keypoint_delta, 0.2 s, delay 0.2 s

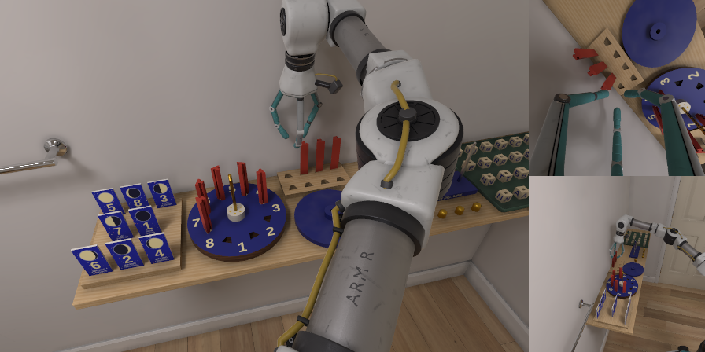R 50 438 677, -3 98 17, -84 7 -54, 35, tips 0 -24 199, 20 11 200, -21 12 199. Base. Camera 592, -4 64 77, 100 7 0

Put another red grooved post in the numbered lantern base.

R527524518490498510505500504i500500500m499501500
